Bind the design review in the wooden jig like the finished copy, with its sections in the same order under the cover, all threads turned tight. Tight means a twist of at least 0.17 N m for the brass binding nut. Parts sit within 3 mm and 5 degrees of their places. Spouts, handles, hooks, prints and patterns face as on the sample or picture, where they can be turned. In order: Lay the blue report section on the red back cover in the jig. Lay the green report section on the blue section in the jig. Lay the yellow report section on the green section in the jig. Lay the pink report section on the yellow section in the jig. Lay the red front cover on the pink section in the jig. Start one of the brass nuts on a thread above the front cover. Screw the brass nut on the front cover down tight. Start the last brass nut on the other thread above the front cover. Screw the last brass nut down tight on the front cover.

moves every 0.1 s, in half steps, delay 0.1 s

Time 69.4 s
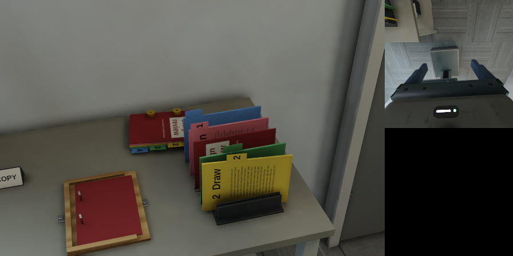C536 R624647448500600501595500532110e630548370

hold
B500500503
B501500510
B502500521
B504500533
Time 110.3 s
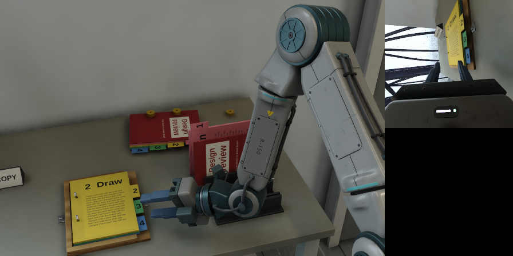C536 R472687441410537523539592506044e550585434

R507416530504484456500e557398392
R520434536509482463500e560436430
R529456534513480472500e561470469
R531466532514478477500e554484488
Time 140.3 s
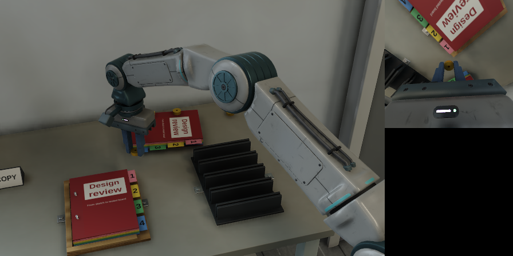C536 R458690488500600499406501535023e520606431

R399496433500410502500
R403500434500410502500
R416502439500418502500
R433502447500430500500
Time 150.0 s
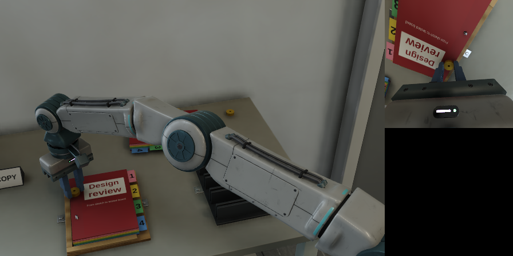C536 R425700465499600500426499433024e500628420

R500500500500608500500
R500500500500618500500
R500500500500620500500
R500500500500620500500
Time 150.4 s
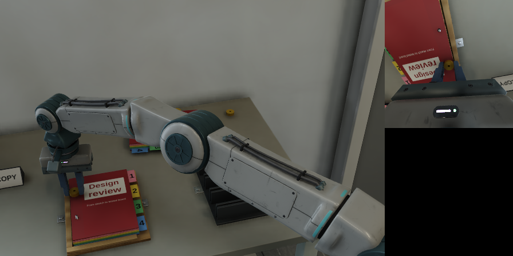C536 R425700464499600500400499503024e499627419

R500500500500620500500
R500500500500620500500
R500500500500620500500
R500500500500620500500
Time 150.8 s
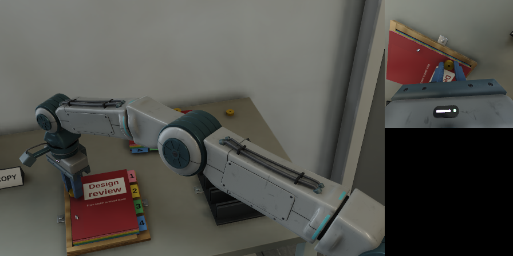C536 R425700464499600500436500577024e498627417

R500500500500620500500
R502500500500620500500
R502500500500620500500
R500500500500620500500
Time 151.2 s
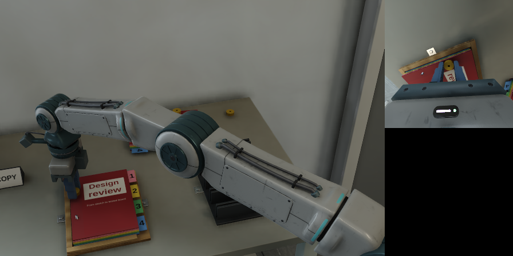C536 R425700464499600500516500599024e498627416

R500500500500620500500
R500500500500620500500
R500500500500620500500
R500500500500620500500
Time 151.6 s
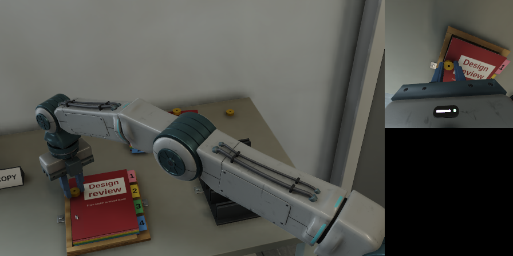C536 R425700464499600500585501553024e497627415

R500500500500620500500
R500500500500620500500
R500500500500620500500
R500500500500620500500
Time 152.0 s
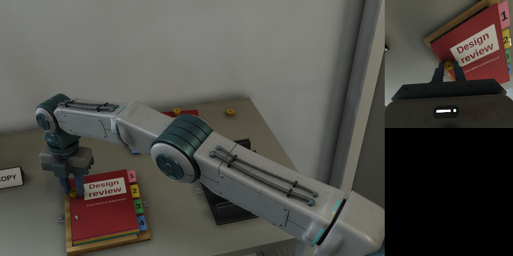C536 R425700464499600500596501471024e496627413

R500500500500622500500
R500500500500622500500
R500500500500620500500
R500500500500620500500
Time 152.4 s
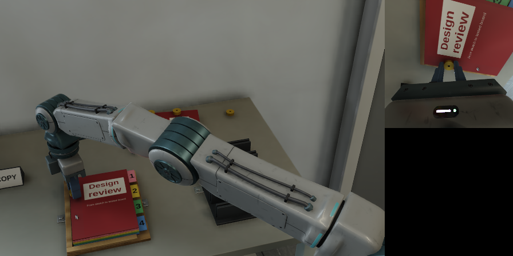C536 R425700464499600500541500409024e495627412

R500500500500616500500
R500500500500600500500
R500500500500580500500
R500500500500546500500
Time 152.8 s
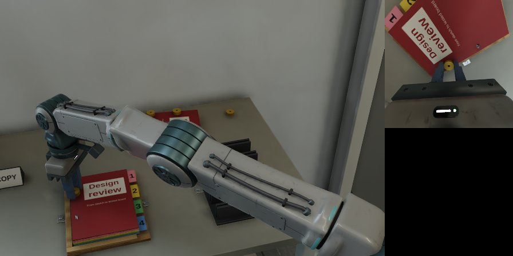C536 R425700464499600500466500406024e494628411

R500500500500518500500
hold
hold
R500500500500470500512
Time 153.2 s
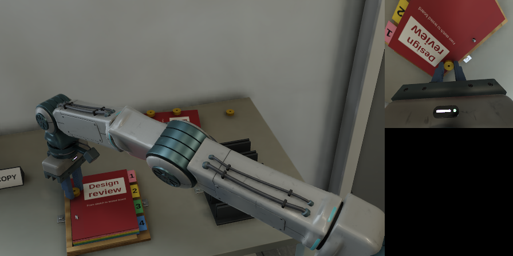C536 R425700464499600500453500412024e494628410

R500500500500438500500
R500500500500410500500
R500500500500392500500
R502500500500382500500
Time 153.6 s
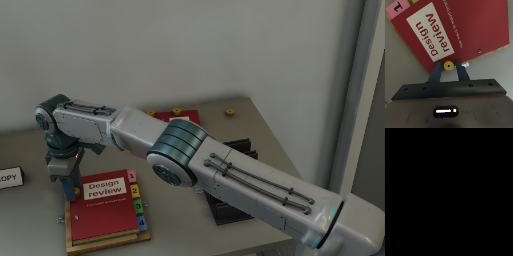C536 R425700464499600500499500400036e494628411

R500500500500380500500
R500500500500380500500
R500500500500380500500
R500500500500380500500
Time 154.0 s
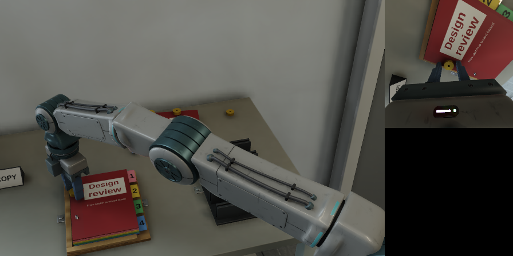C536 R425700464499600500575501433036e495627412

R500500500500380500500
R500500500500380500500
R500500500500380500500
R500498500500380500500
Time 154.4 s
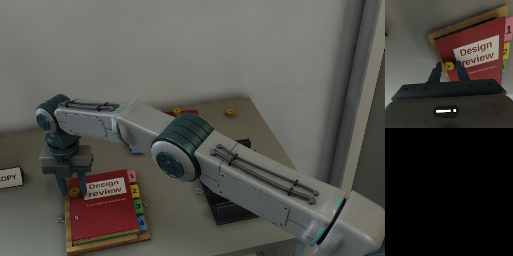C536 R425700464499600500599501512036e496627413

R500500500500382500500
R502500500500382500500
R500500498500380500500
R500498498500380500500
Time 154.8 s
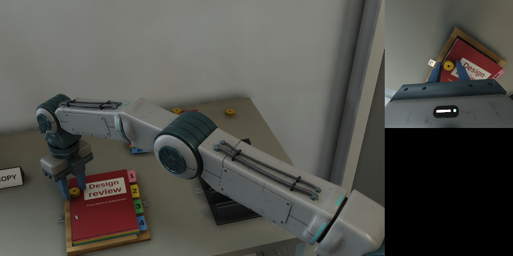C536 R425700465499600500557501582036e497626415

R500500500500380500500
R501500502500380500500
R500500500500380500500
R500500500502380500500
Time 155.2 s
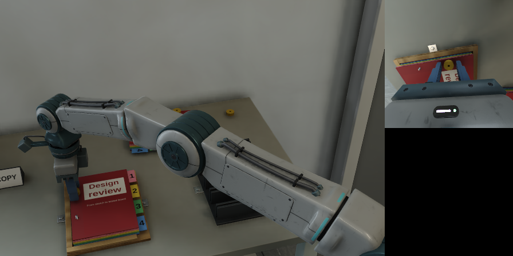C536 R425700465499600499475500597036e498627416

R500500500502380500500
R500500500500380500500
R500500500500380500500
R500500500500380500500
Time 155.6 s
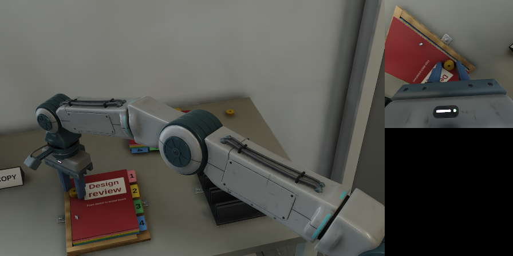C536 R425700465499600500411499545036e499627418

R500498500500380500500
R500500500500380500500
R500502500500384500500
R500500500500400500500
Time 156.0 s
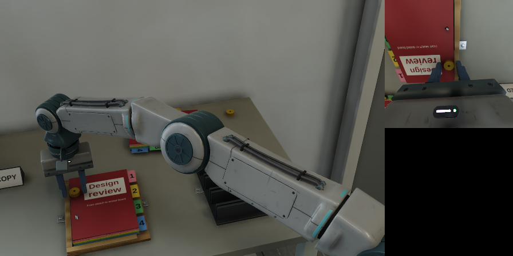C536 R425700465499600500407499462036e499628419

R500500500500426500464
R500498500500482500500
R500500498500540500500
R500500498500586500500
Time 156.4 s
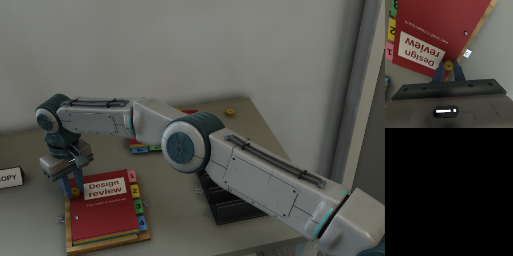C536 R425700465499600500426499433023e500628419

R500500498500608500500
R500500500500618500500
R500500500500620500500
R500500500500622500500
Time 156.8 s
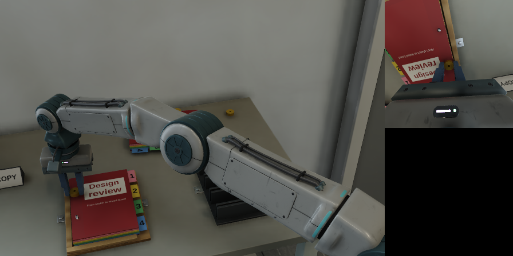C536 R425700465499600500400499503023e499628419

R500500500500620500500
R500500500500620500500
R500500500500620500500
R500500500500620500500
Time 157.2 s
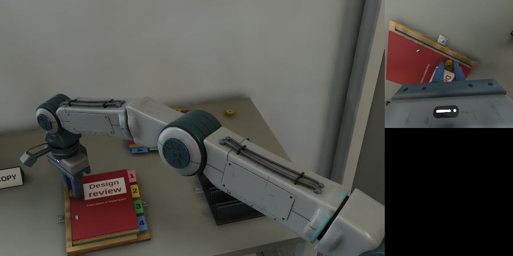C536 R425700465499600500437500577023e498627417

R500500500500620500500
R500500500500620500500
R500500500500620500500
R500500500500620500500
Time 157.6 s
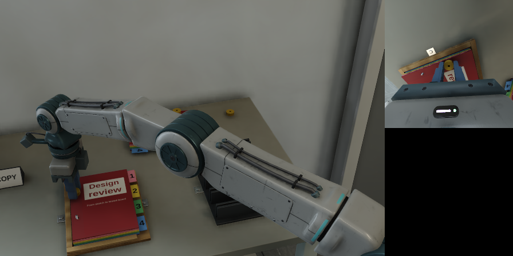C536 R425700464499600500516500599023e498626416

R500500500500620500500
R500500500500622500500
R500500500500622500500
R500500500500620500500
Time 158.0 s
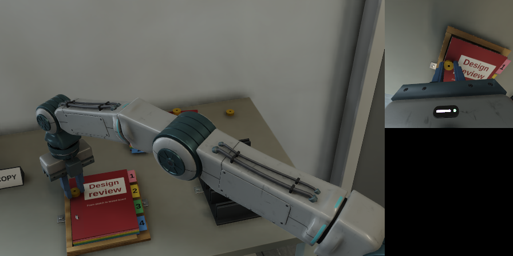C536 R425700464499600500586501552023e496626414

R500500500500620500500
R500500500500620500500
R500500500500620500500
R500500500500620500500
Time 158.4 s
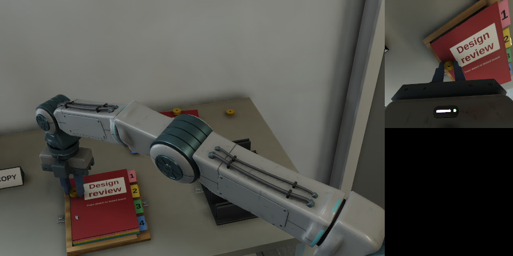C536 R425701464499600500595501470023e495627413

R500500500500620500500
R500500500500622500500
R500500500500472500500
hold
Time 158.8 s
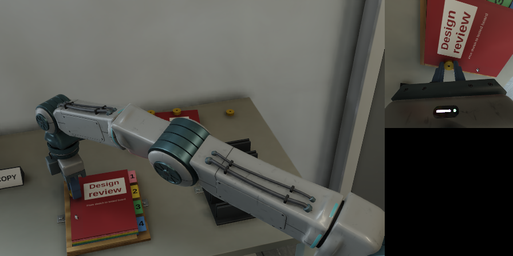C536 R425701464500600500546500411023e495628412

hold
hold
hold
R500500500500522500500
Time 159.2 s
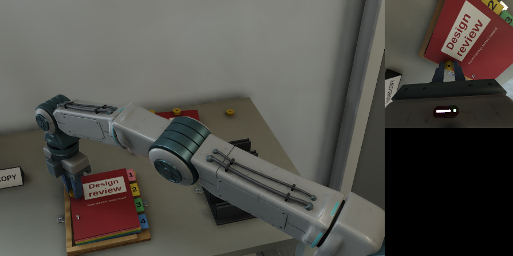C536 R425701464499600500576500435023e495627412

R500500500500544500500
R500500500500538500500
R500500500500518500500
hold
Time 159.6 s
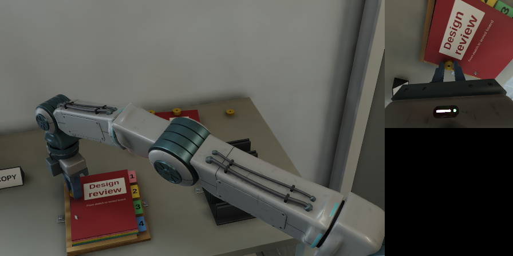C536 R425701464499600500562500421023e495628412

hold
R500500498500504500523
hold
hold
